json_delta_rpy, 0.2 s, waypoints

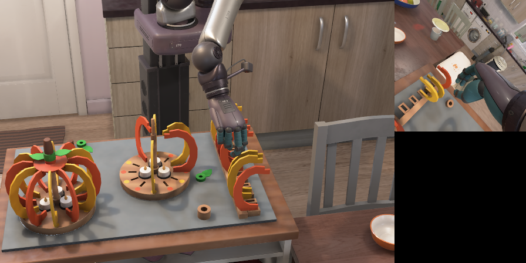R 732 -95 213, 3 0 -100, 99 10 3, 16, tips 15 32 125, 23 62 125, 6 63 125, -10 40 66, -22 39 59. Base. Camera 1829 -633 1076, -77 31 -56, 37 93 1

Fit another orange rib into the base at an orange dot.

{"arm": {"position": {"x": 23.3, "y": 29.7, "z": -7.8}, "rotation": {"roll": 0.0, "pitch": 0.8, "yaw": -10.5}, "grip": 0.17, "thumb": {"thumb_x": 0.0, "thumb_y": -0.2, "thumb_z": 0.0}, "index": {"index_x": 0.0, "index_y": -0.1, "index_z": 0.0}, "middle": {"middle_x": 0.2, "middle_y": 0.5, "middle_z": 0.1}, "ring": {"ring_x": 0.0, "ring_y": 0.1, "ring_z": -0.2}, "little": {"little_x": 0.2, "little_y": 0.0, "little_z": 0.1}}}
